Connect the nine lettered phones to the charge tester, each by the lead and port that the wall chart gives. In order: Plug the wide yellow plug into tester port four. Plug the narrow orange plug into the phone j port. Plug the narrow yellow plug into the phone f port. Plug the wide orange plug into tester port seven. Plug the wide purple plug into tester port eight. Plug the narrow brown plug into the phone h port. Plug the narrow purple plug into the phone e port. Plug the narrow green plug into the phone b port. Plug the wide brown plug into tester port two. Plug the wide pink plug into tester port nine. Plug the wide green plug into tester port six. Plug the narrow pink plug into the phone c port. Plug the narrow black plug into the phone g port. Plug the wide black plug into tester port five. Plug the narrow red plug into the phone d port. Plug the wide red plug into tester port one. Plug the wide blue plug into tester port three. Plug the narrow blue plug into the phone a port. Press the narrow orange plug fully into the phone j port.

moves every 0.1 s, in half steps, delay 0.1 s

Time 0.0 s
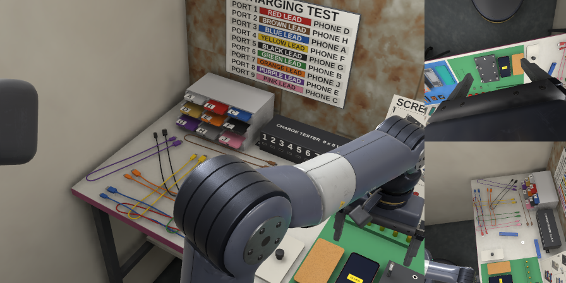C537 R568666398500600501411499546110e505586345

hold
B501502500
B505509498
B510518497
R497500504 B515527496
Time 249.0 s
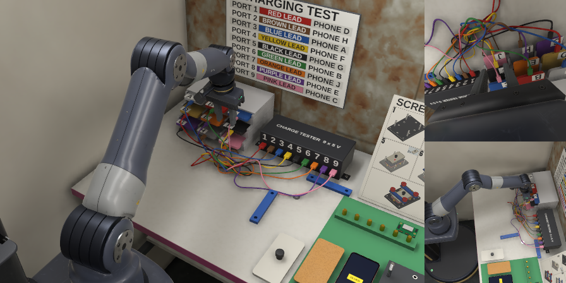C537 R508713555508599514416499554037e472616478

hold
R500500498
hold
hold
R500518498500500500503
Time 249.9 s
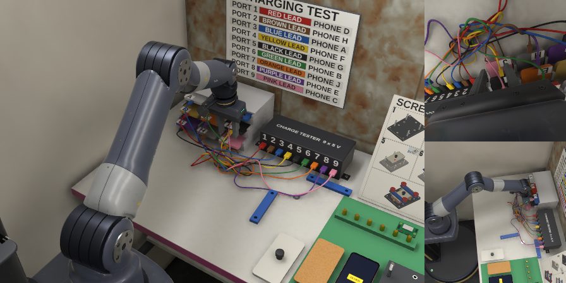C537 R509724554508599512416500554040e474621481

R492544487
R495540489
R499532496
R500524498
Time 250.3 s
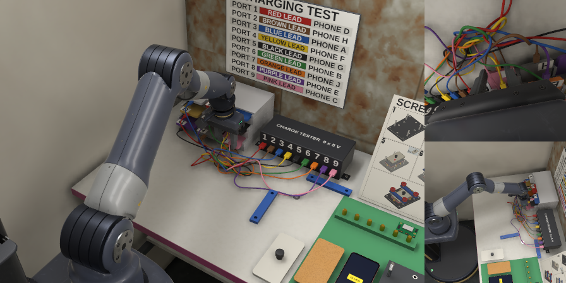C537 R508733553508599513416500554040e474624483

R500514498
R500506498
hold
hold
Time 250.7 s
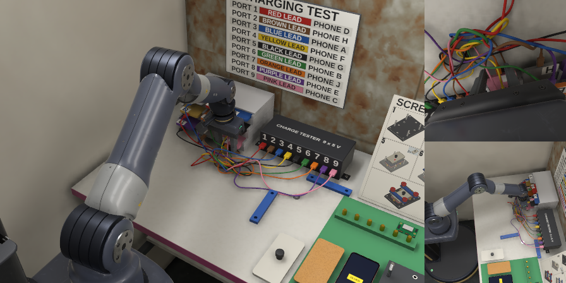C537 R508735553508599513416500554040e475625484

hold
hold
R494498499500500500492
R488498500
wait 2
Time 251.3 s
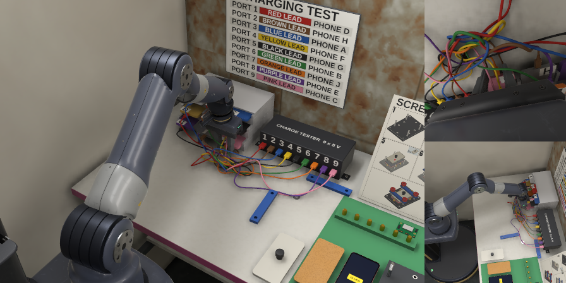C537 R506735553508599512416500554032e474625484

hold
R500498498502500500468
hold
R500498498500500500500
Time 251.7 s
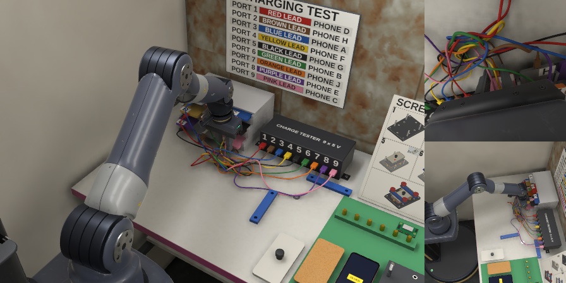C537 R506735553508599513416499554014e474625484

hold
hold
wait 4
R500498500502500498500
R502498502
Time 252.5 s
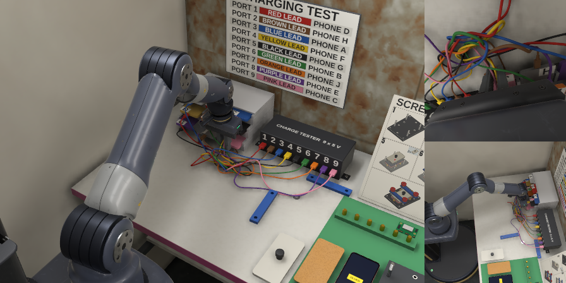C537 R506735553508599513416500554011e474625484

R505498505
R507498507
R509498509
R511498511
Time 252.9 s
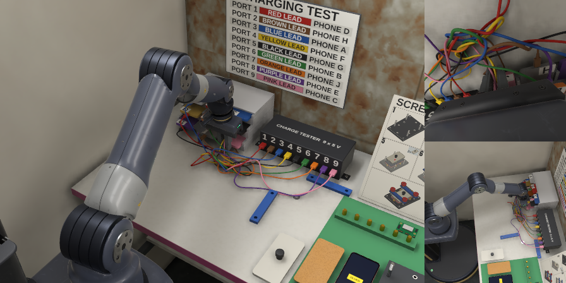C537 R506735554508599512416500554011e474626484

R510498513
hold
hold
R509498509
R505498505
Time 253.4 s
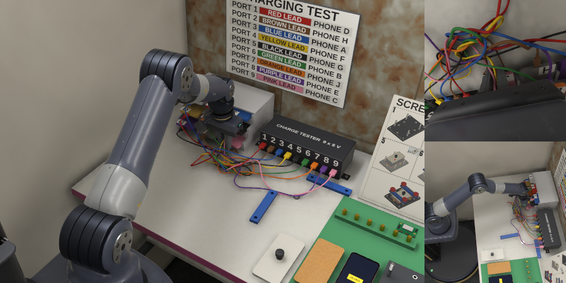C537 R506735554507599512416500554011e474627485

R504498503
hold
hold
R504498501502500498523
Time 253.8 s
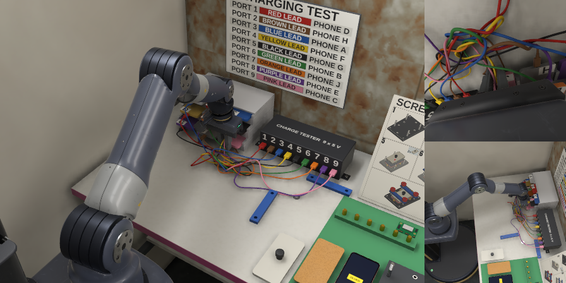C537 R506735554508599513416500554011e474626484

hold
hold
R498496498
R498482498
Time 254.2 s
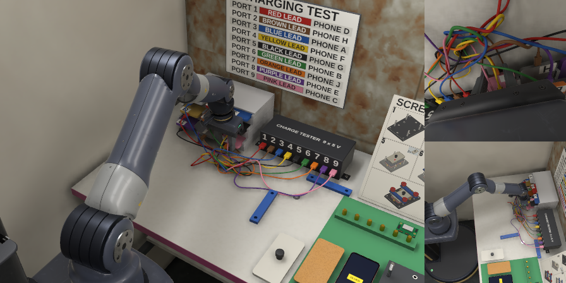C537 R507735555509599513416500554034e474626484

R501462496
R501442496
R500428498
R500422498
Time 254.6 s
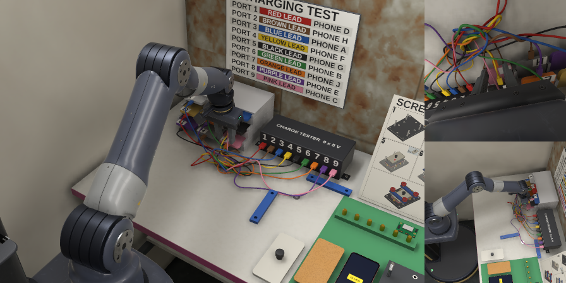C537 R507723554509599514416500554034e472620480

R499420496
R497418490502502500500
R492426481504502499540
R487436464504500497540
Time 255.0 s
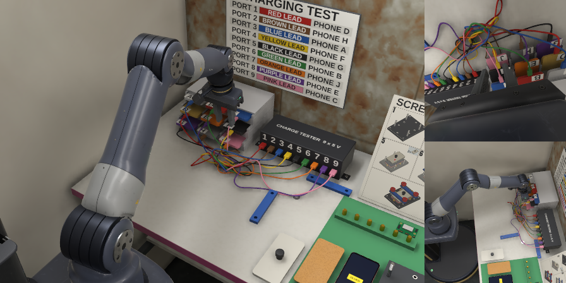C537 R506706553509598515416499554039e469611473

R480446449504500497540
R478456439506502497540
R474464434507502495540
R473466432507500495540
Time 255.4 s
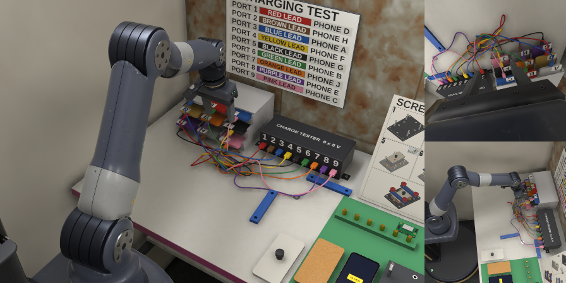C537 R501696540513597520417500555075e463599460

R476466436504500497535
R483472447502500498500
R485480462
R491490479500500500500
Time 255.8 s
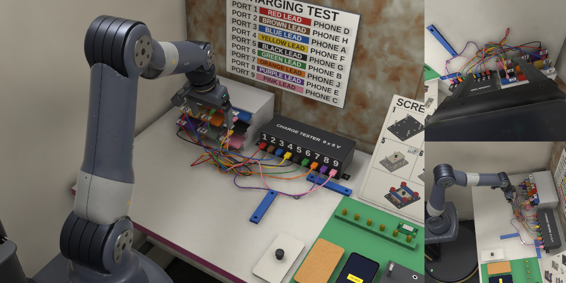C537 R497690529515596523416500555110e458591448

hold
hold
hold
hold
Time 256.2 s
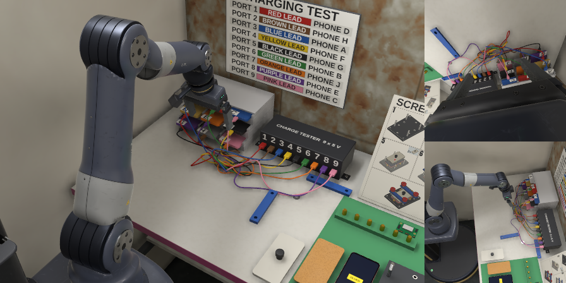C537 R496690528515596522416500555110e458591447

hold
hold
hold
hold
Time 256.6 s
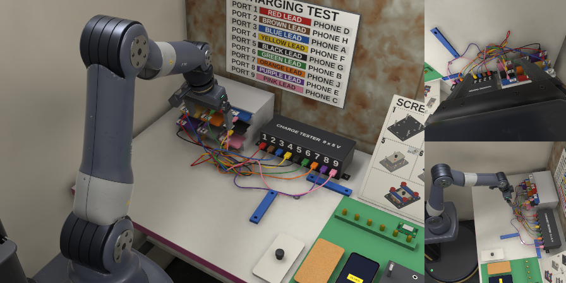C537 R496690528515596522416500555110e458591447

hold
hold
hold
hold
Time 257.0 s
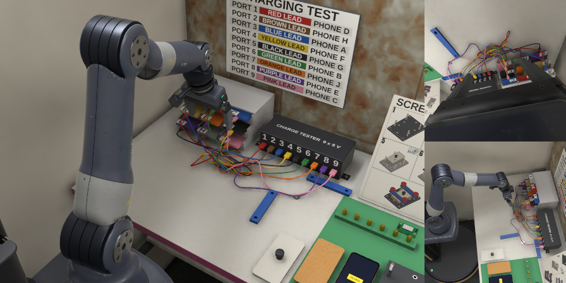C537 R496690528515596522416500555110e458591447

done
